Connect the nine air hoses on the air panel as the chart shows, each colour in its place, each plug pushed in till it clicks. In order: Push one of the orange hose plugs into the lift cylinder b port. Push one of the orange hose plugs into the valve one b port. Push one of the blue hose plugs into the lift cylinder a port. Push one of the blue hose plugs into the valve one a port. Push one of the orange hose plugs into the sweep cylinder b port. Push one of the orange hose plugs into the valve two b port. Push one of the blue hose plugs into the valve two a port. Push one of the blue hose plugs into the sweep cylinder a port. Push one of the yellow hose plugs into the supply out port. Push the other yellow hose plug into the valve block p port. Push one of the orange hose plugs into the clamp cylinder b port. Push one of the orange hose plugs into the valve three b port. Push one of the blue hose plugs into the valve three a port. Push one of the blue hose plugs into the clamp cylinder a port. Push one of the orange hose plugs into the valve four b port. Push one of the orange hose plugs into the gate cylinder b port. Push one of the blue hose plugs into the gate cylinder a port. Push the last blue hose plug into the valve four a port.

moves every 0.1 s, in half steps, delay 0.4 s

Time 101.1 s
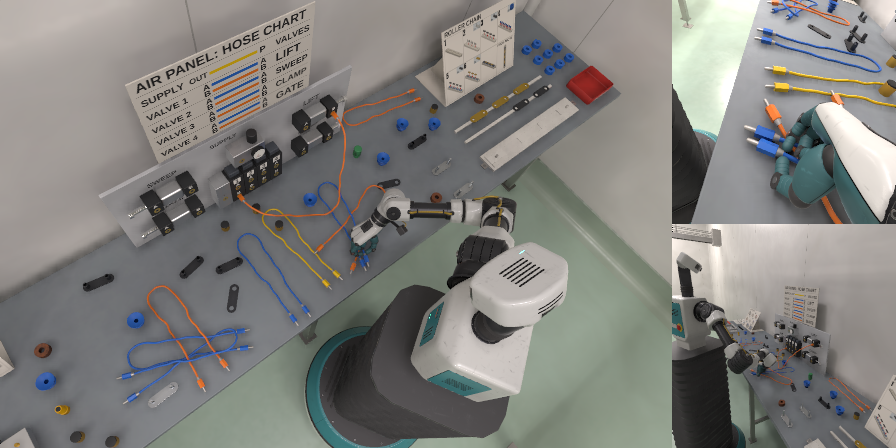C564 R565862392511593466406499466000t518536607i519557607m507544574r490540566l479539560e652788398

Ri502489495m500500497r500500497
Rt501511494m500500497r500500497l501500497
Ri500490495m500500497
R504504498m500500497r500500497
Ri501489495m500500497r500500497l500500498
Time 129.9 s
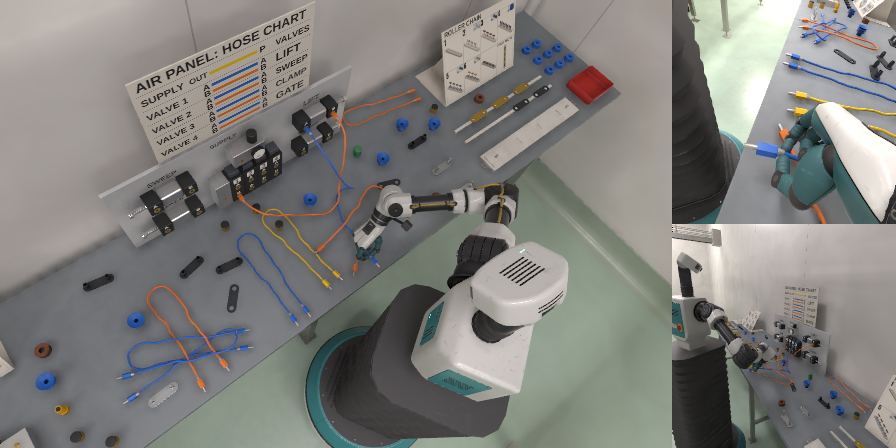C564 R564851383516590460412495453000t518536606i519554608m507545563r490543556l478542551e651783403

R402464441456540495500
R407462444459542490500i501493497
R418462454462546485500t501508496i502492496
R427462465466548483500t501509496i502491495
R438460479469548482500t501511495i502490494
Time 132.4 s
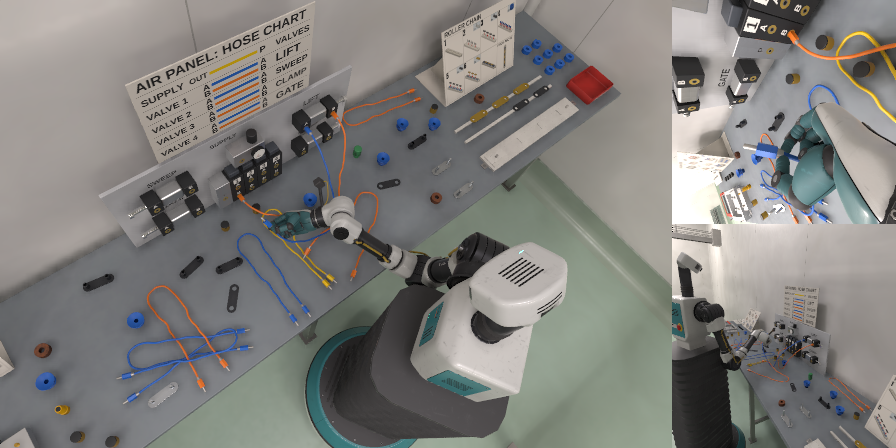C564 R481813392412498452474585545000t518536606i519554608m507545562r490543556l478542550e598818361

R470552550498538451500
R486556543509536449500
R498550539517532449500
R505540532521526454500
R505530529522520459500
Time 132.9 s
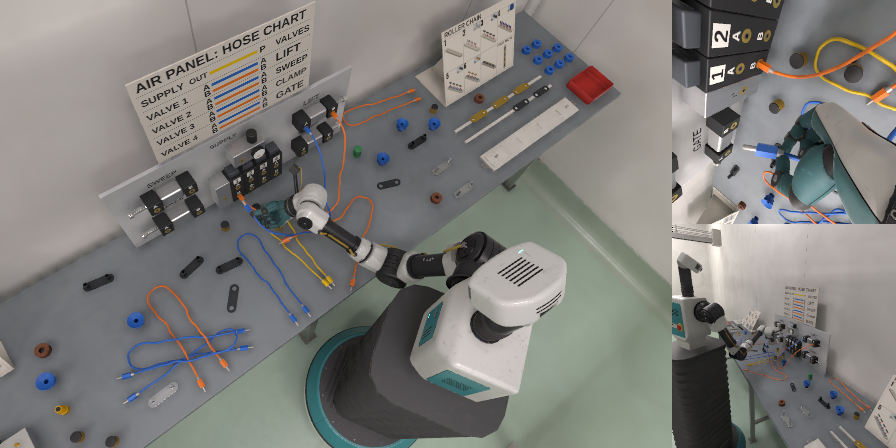C564 R469825406406525479517592535000t518537606i520553608m507545563r490543556l478542550e576811362

R500522533521514468500
R493516536516508475500
R495508526511504486500t501512494i501489493
R498500511t501511495i501490494
Rt500506497i500494497m500500499
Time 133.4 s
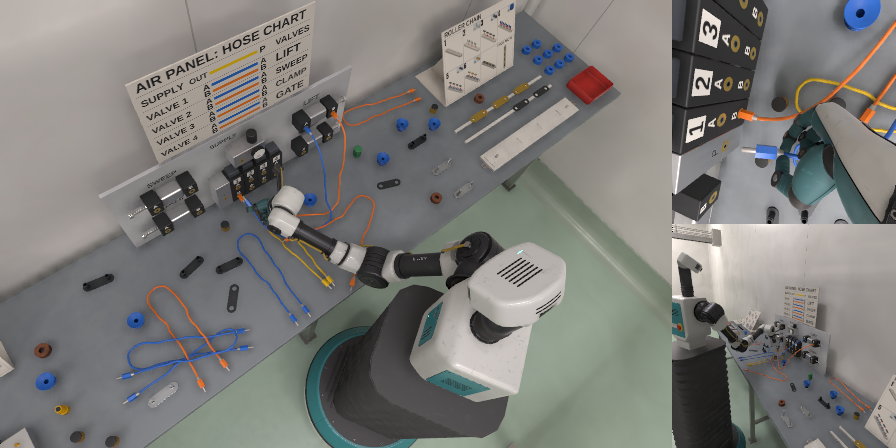C564 R469835416417556502552575542000t518537606i520553608m507545563r490543556l478542550e562802359

hold
hold
hold
hold
hold
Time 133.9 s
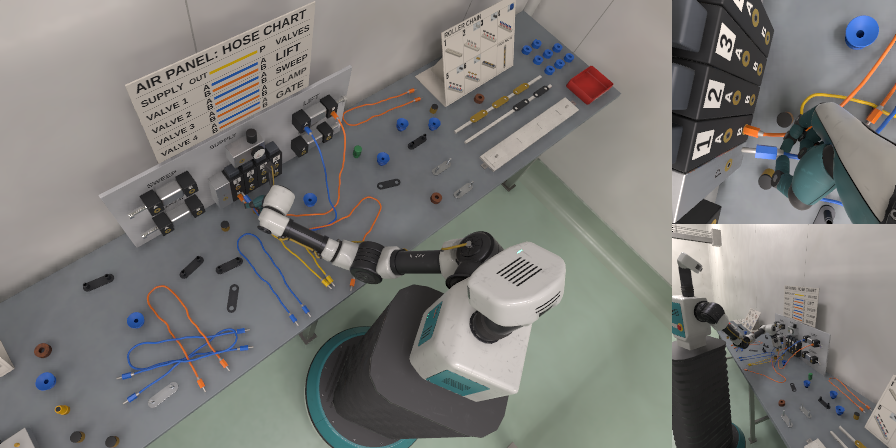C564 R468836418420560505555571544000t518536606i519553608m507545562r490543556l478542550e559799360

R502498497
hold
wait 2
R497502505
R493508515
R491514521
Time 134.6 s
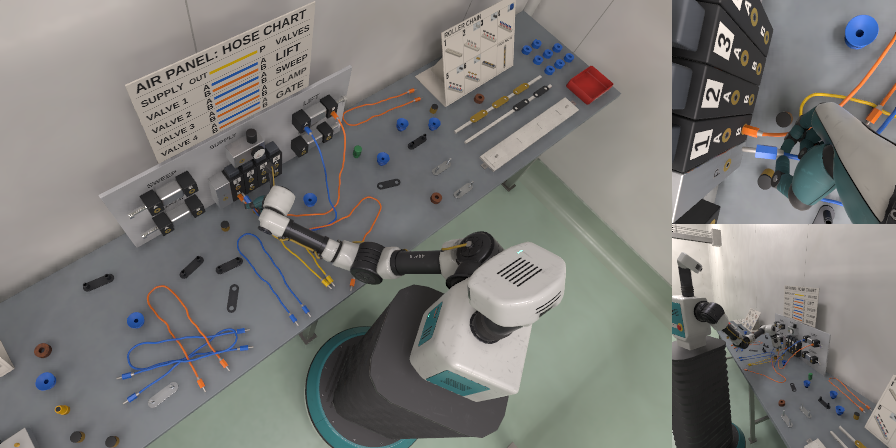C564 R469837418420560505555571544000t518536606i519553608m507545562r490543556l478542550e559800360

R492512519
R492508516
R491504513
R491500513
R491498511
R492496509
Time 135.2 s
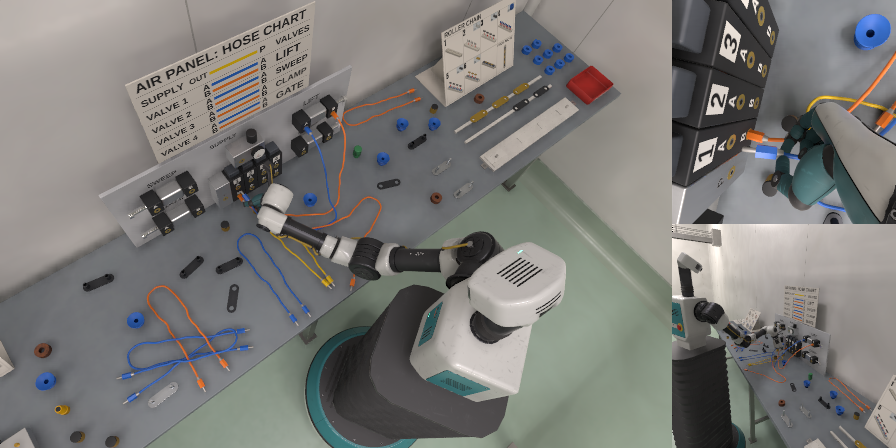C564 R466840423420560504555571544000t518536606i519553608m507545562r490543556l478542550e557797364

R494496506
R498496503
hold
Rt500508497m500500501
Rt501509496i502492495l500500501
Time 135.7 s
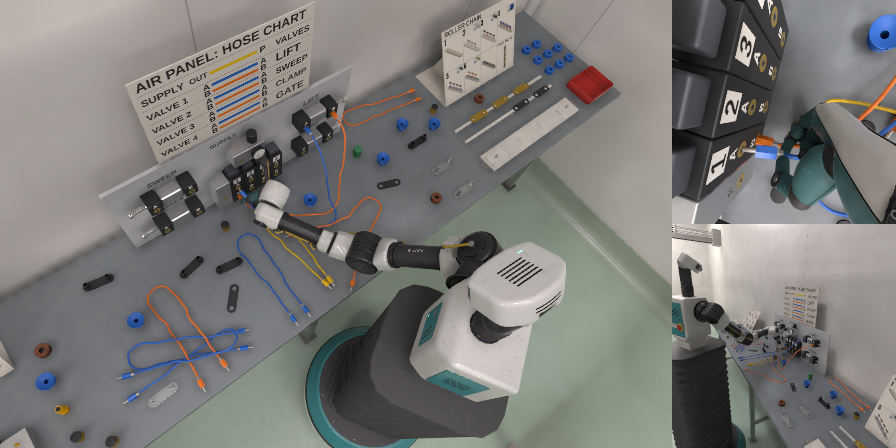C564 R464841426420560504555571544000t518536606i519553608m507545562r490543556l478542550e555793366

Rt501510495i502491494
R499490497t501512494i502489493
R498482496t501513493i501487492
R495474497500500500500t501514492
R493468496i502487492
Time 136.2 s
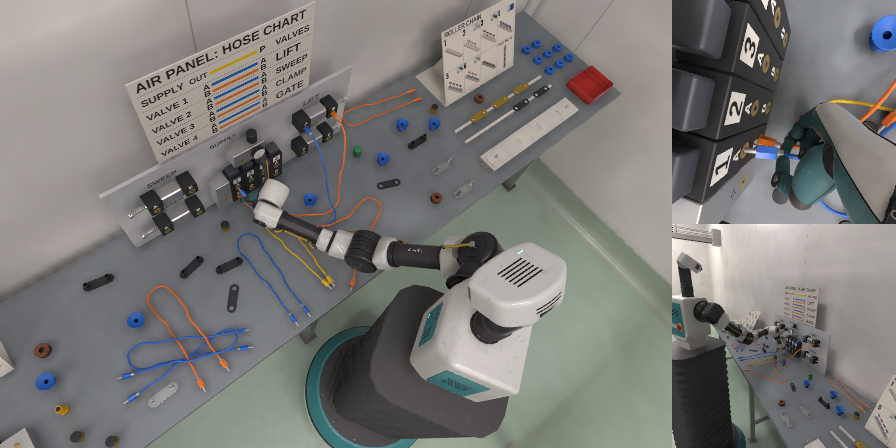C564 R464841426420560504555571544000t518537606i520554608m507545563r490543556l478542551e555793366

R492470497l501500500
R492480502
R493490507
R491492511
R491492511
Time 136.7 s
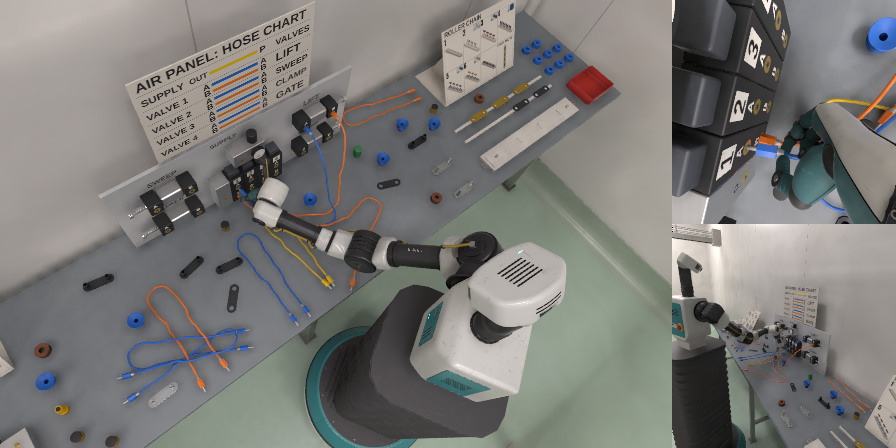C564 R464837425420560504556571544000t518537606i519554608m507545563r490543556l478542551e554792366

R490490512
R490490512
R490490512
R491488511
R493488510
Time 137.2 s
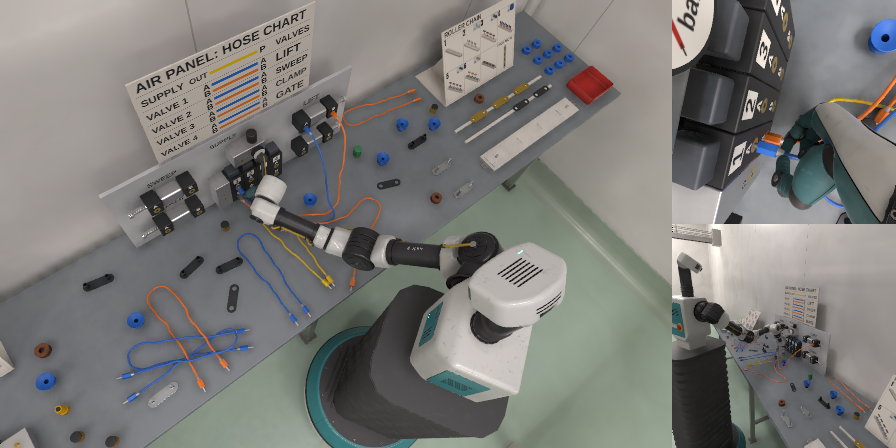C564 R462837426420561504556571543000t518537606i519554608m507545563r490543556l478542551e552789367

R497488505
R499490502
R501490498
R502490497
R503490495
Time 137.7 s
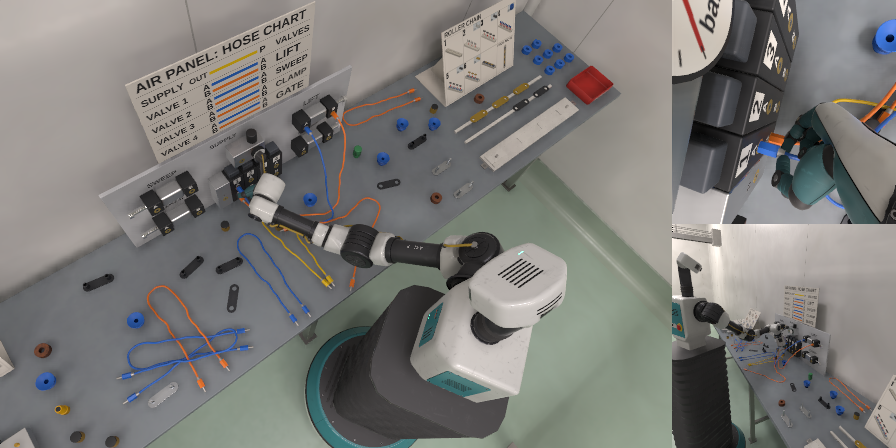C564 R461837428421561504556571543000t518537606i519554608m507545563r490543556l478542551e551788368

hold
hold
hold
Rt501512493i502488492r500500501
Rt501504497i501497496m500499505r500498503l500499501
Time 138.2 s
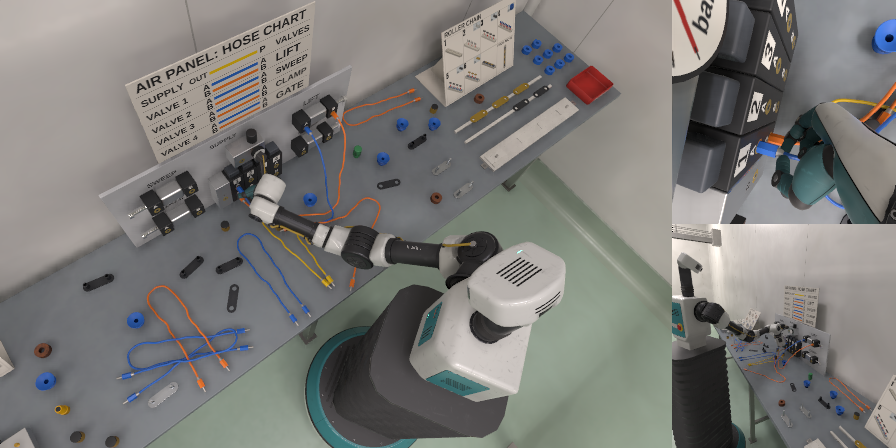C564 R462837427420560504556571543000t518537606i519554608m507545563r490543556l478542551e552790367

Rt500495500i499508499m500501507r500499505l500499504
Rt499491500i498511499m500499510r500498506l501498505
Rt499490501i498511500r500499505l500499504
Rt499494501
Ri500502500r500500502l500500502
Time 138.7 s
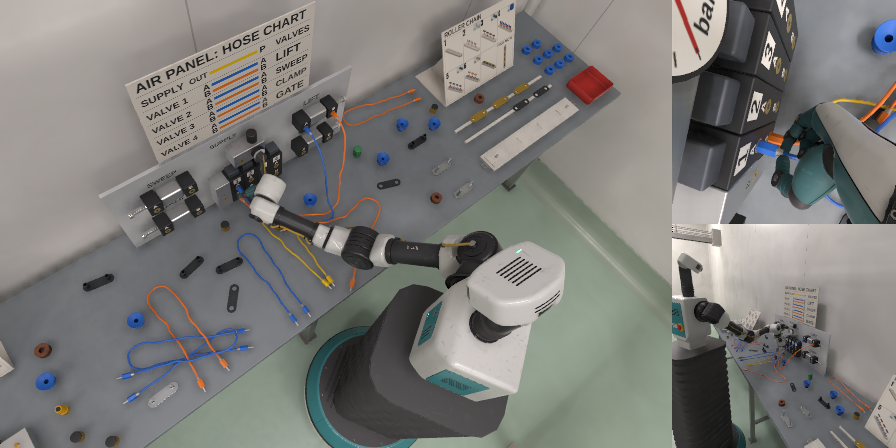C564 R462837427420560504556571544000t518537606i519557608m507544567r490541558l478541552e552790367

Ri500499500r500500502l500500503
R509492497r500500502l501500503
R524480496r500500502l501500503
R543470490501498498500t500501500l501499503
R556466479505494496500l500499501
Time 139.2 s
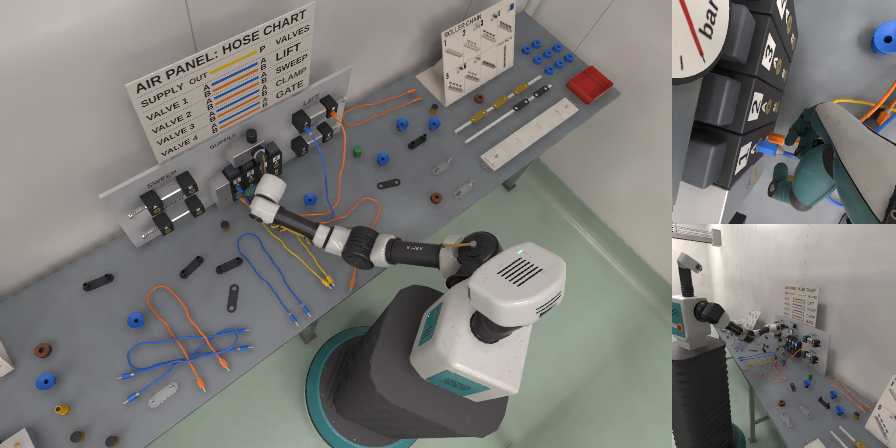C564 R462836427420560504556571544012t517528607i518566608m507543574r490541564l478540558e552789367

R566470469511486490500
R568476465519472481500l500500499
R571480465525462473500
R573482464528456468500
R578484465528456468500
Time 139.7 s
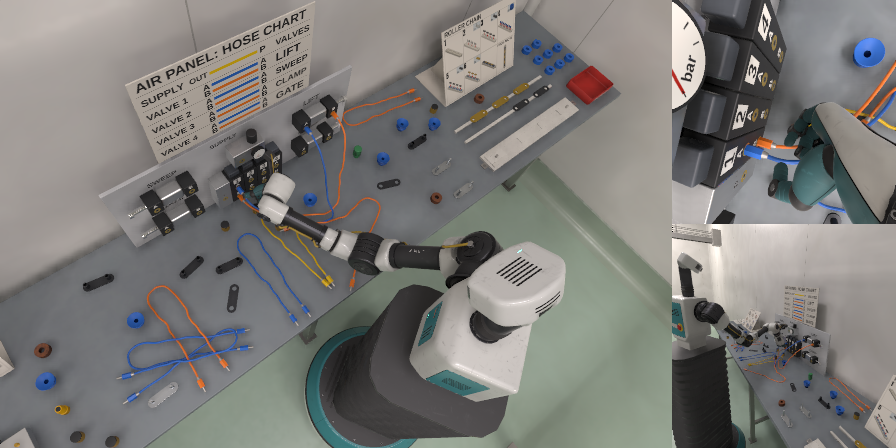C564 R472831424422562503556568548011t517528607i517566608m507543574r490540566l479539561e560799364

R578486465528456468500
R571490468526460471500
R562490471522466474500
R545494479515476481500
R522494488
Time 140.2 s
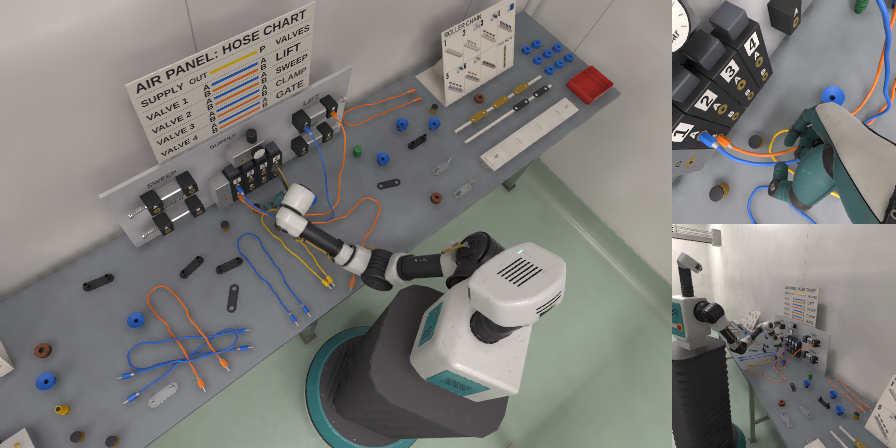C564 R490828416439579495548542577011t517529607i517566608m507543574r490540566l479539560e570808356

R508498495502496497500
R501496498
hold
B499500499
B495499491
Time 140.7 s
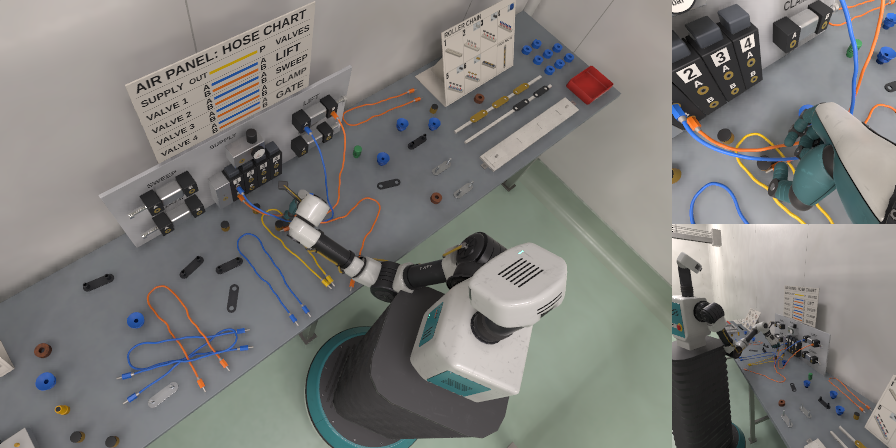C564 R500828412451587494537527589011t517529607i517566608m507543574r490540566l479539560e575812351

B486499475
B476498458
B467498444
B461497435
B459498431
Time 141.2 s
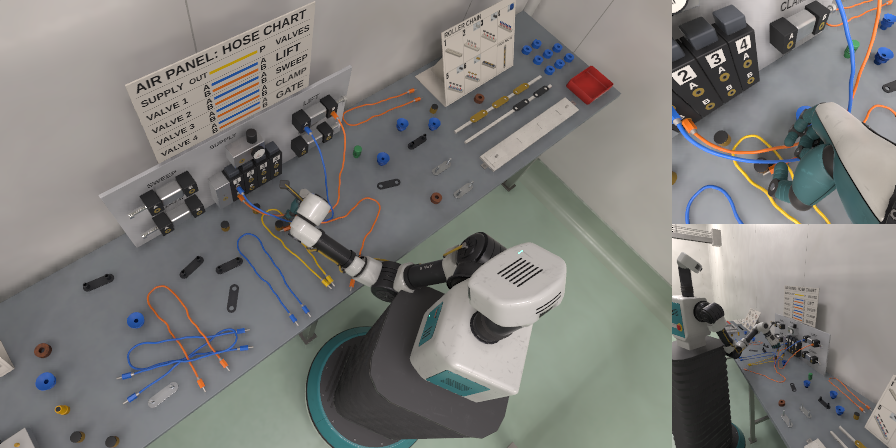C564 R504828415451587496540527587011t517529607i517566608m507543574r490540566l479539560e579812351

B461498433
B467498442
B474498454
B483499471
hold
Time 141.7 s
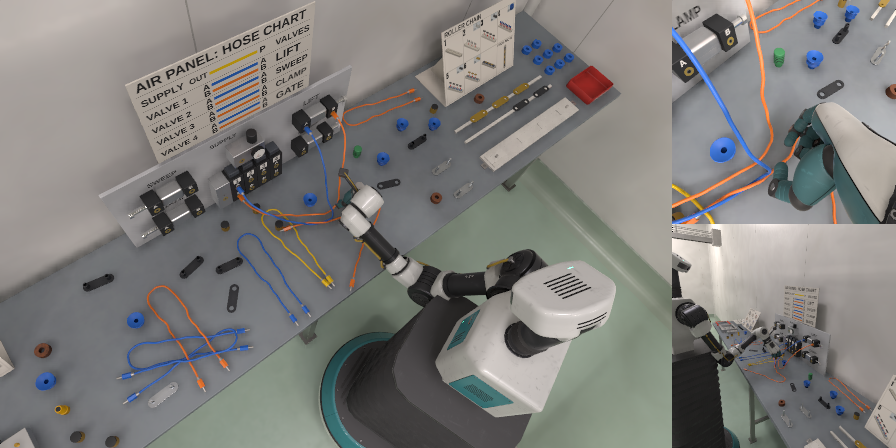C564 R557827426451587508560527575011t517529607i517566608m507543574r490540566l479539560e609812347

hold
hold
hold
hold
hold
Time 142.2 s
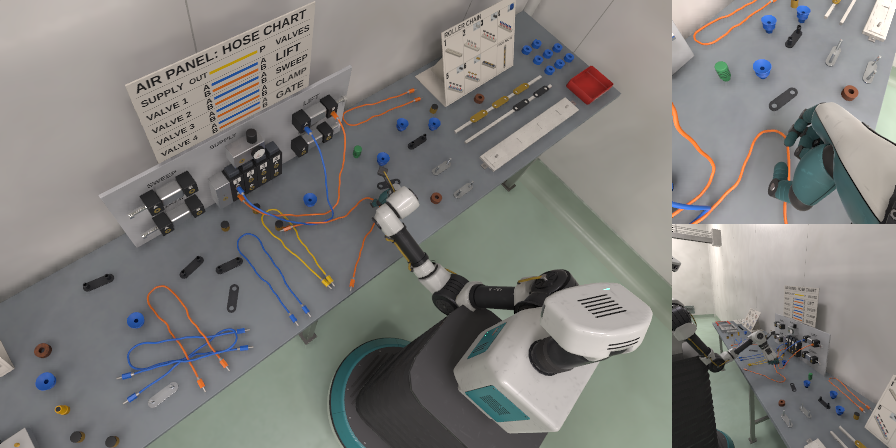C564 R570827427452587512565527571011t517529607i517566608m507543574r490540566l479539560e620812344

hold
hold
hold
R507516514504492493500
R515536530508482483500
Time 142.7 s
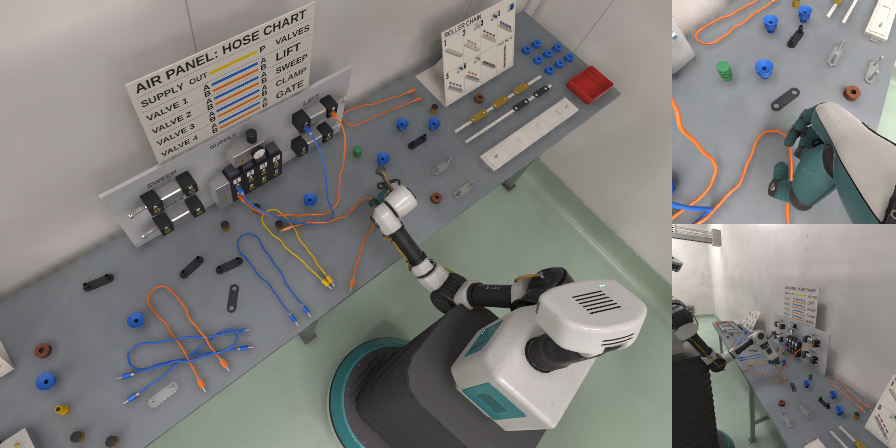C564 R570828427452587511565527571011t517529607i517566608m507543574r490540566l479539560e620812344

R526556547510474476500
R531564552511468472500
R533568553511466472500
R530568548511466472500
R524556538510470476500
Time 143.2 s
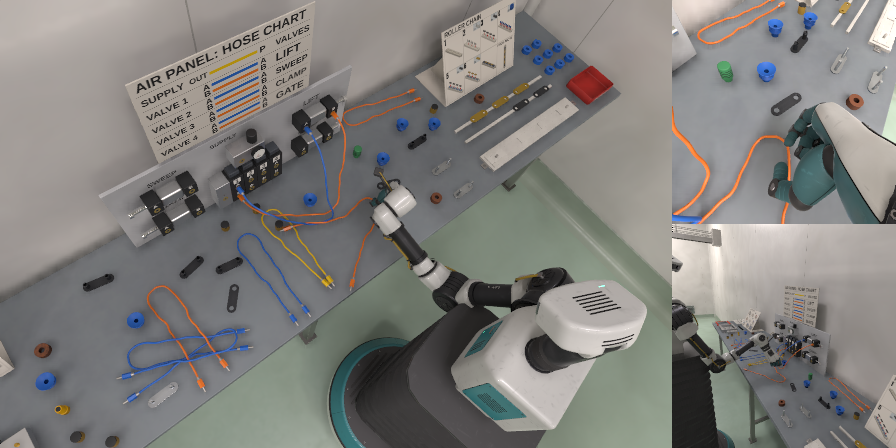C564 R573834432459590510560519578011t517529607i517566608m507543574r490540566l479539560e624813347

R516544526508476481500
R509524514505486489500
hold
hold
hold
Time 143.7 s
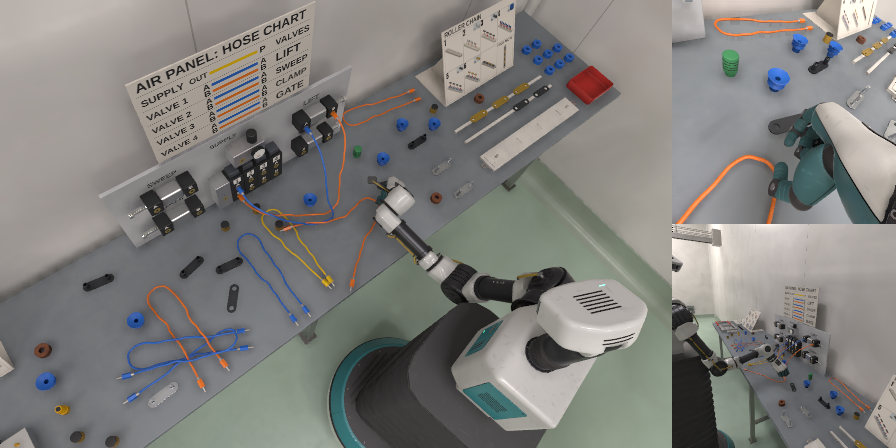C564 R580849444476597509541502591011t517529607i517566608m507543574r490540566l479539560e630813352

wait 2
R490512498
R480526499
R471536501
R470536503
R479536501
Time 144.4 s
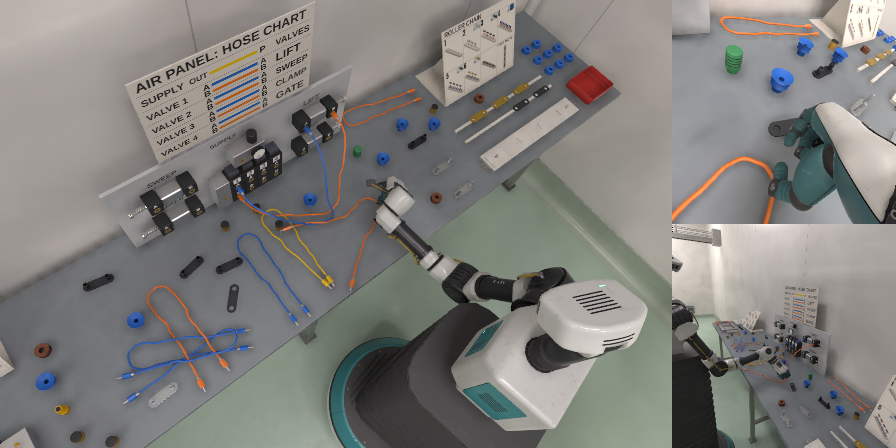C564 R580851444478597509539500592011t517529607i517566608m507543574r490540566l479539560e630813353

R490532500
R497526497
R499518498
R501510496
hold
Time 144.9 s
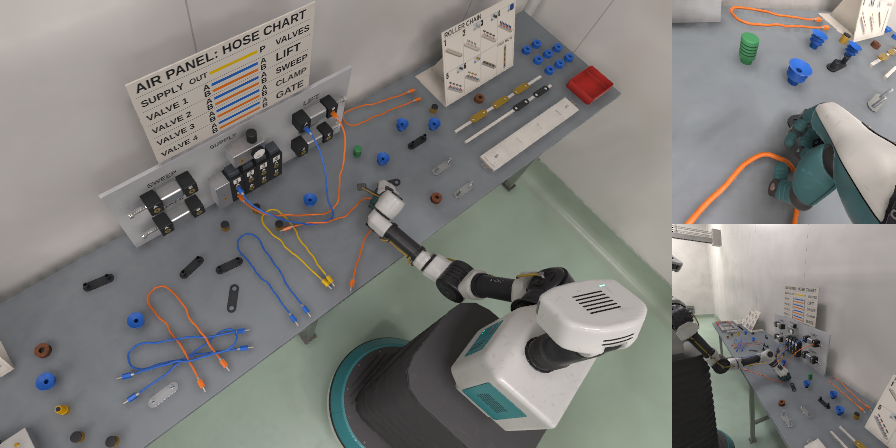C564 R574862445478597509539500592011t517529607i517566608m507543574r490540566l479539560e625811354

hold
R500502498500500500500t500504500i500495500
hold
Ri501495500
Ri500495500
Rt500502500i500495500
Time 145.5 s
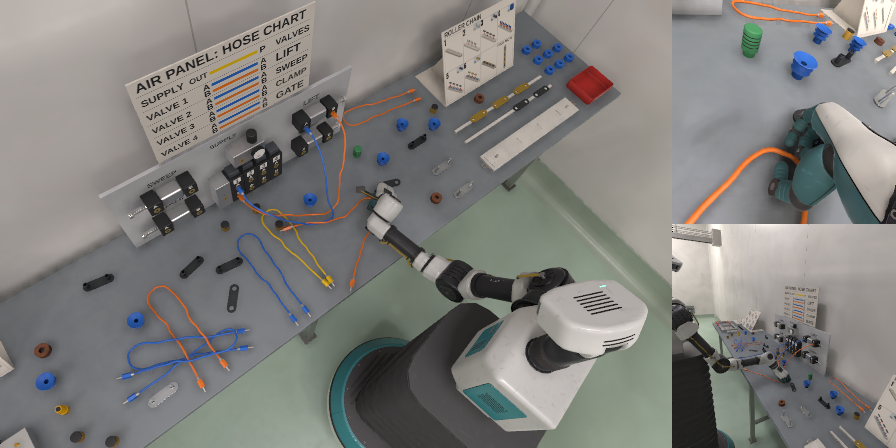C564 R574863445478597509538500592010t517529606i517565608m507543574r490540566l479539560e625810354

Rt500498500i500495500
Rt500496500i501495500
Ri501495500
hold
Rt500499501i500496500
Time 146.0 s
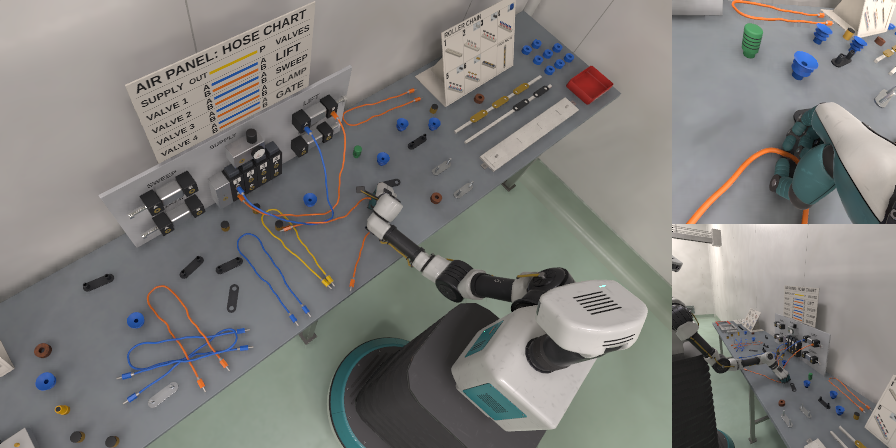C564 R574863445478597509538500592002t517534606i518558608m507543574r490540566l479539560e625810354

R501500494t500499501i500496500
hold
Rt500500501i500499500
Rt500506499i501496497m500500499r500500499l500500498
Rt501511496i502491494m500500497r500500497
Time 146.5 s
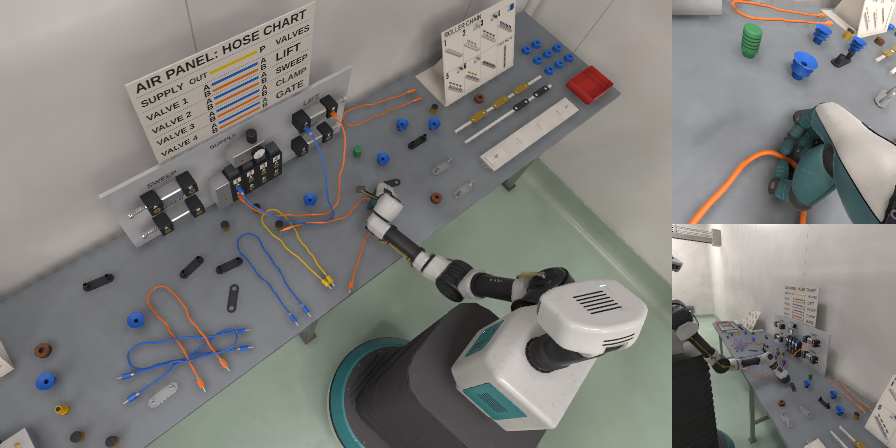C564 R574863446478597510538500592002t518530606i519551608m507543574r490540566l479539560e625810354

Rt501514494i503488491l501500497
Rt501513494i503487491m500500497r500500497
Rt501513493i503486490m500500497r500500497l501501497
Rm500500497
Rt501513493m500500497r500500497l500500498
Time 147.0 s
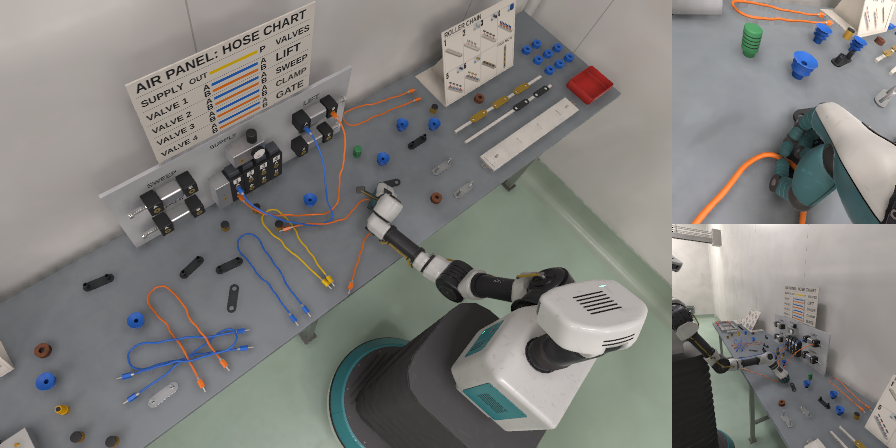C564 R574863445478597509538500592000t518534606i519550608m507544572r490540564l479539558e625811354

R502498499m500500497r500500497l500500498
R502490499m500500497l500500498
R502480499m500500497r500501497l500501498
R500466498t501514492m500500497l500501498
R499458498t501510495i502489492m500501498
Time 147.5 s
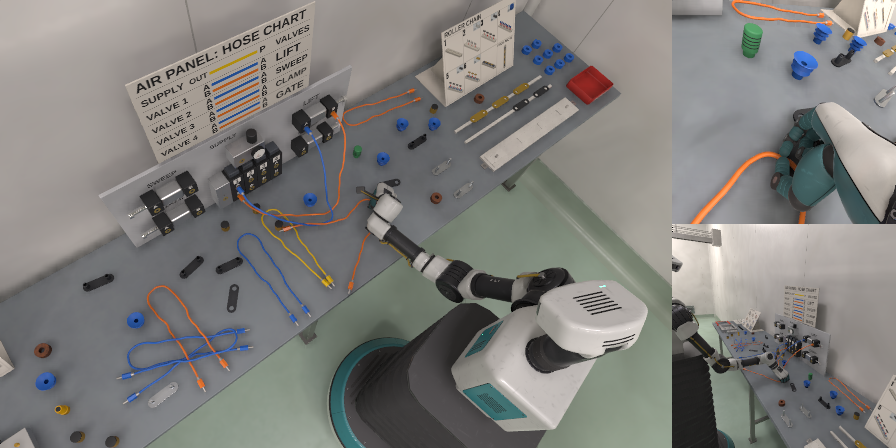C564 R574863445478597509538500592000t518535606i519550608m507544568r491540560l479540555e625811354

R499452496t501506497i502492495m500501498r499501499
R499460498l500501499
R500476498r499501499
R500490498r500501499
hold
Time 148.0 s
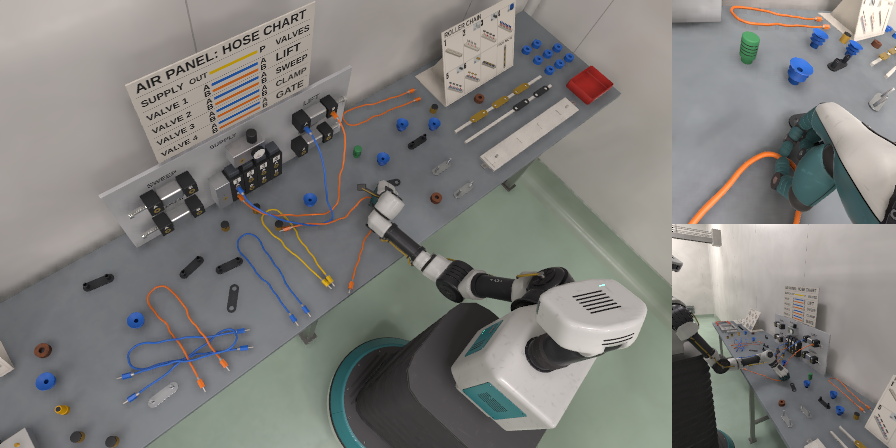C564 R574858445478597509538500592000t518534607i520550608m507544563r491541557l479541552e625811354

hold
R510484500r500501500
R519470505500498500500
R531458509
R535454510
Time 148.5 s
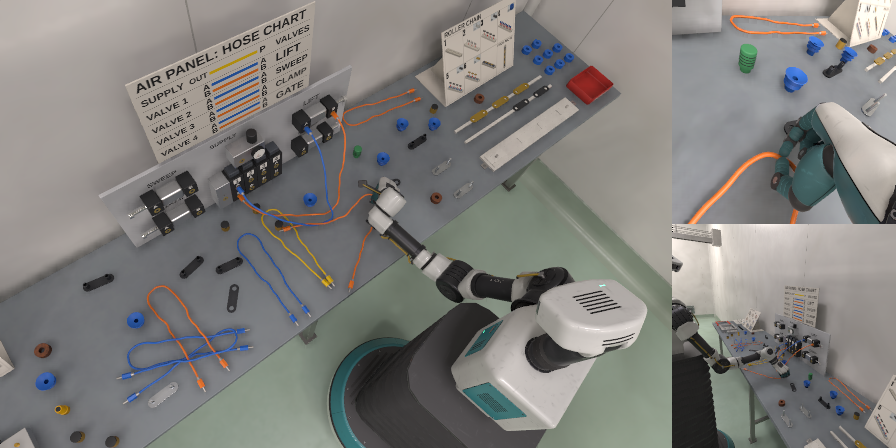C564 R574854445478597509538500592000t518534607i519550609m507545562r490542556l478542551e625811354

R539448509502498500500
R541438510505498503500
R543432508507500506500
R546428507509502506500
R545426502509504506500
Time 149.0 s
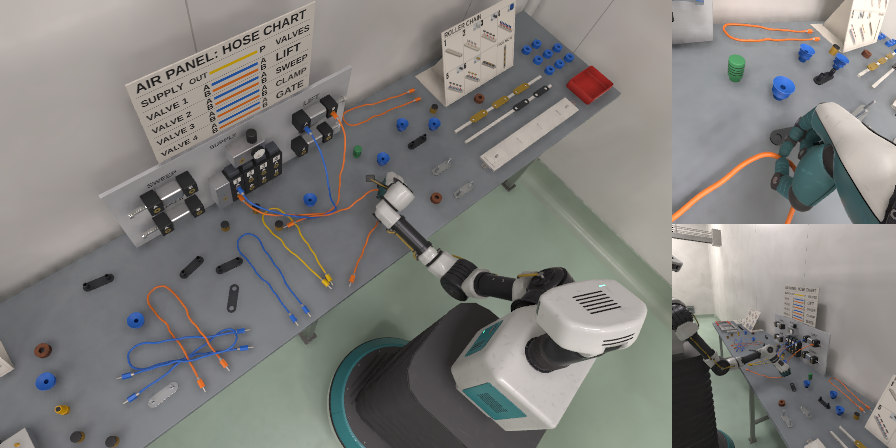C564 R582844448477597510537500593000t518534607i519550609m507545562r490543556l478542551e630812356

R541424499509504506500
R540424497508504508500
R540422495508504508500
R541422493508506508500
R541422493508508508500
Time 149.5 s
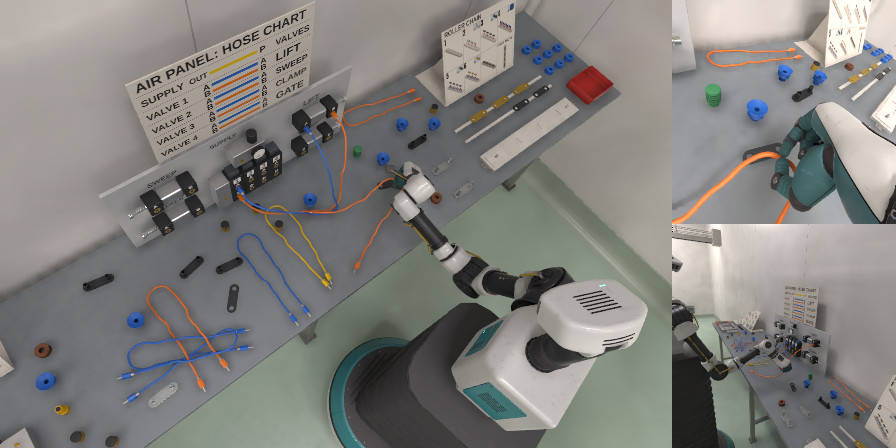C564 R591829450473595516539495592000t518534607i519550609m507545562r490543556l478542551e641813358

R541426491506510508500
R545430490506510508500
R553440492504514507500
R561462494503516505500
R558502499498516501500
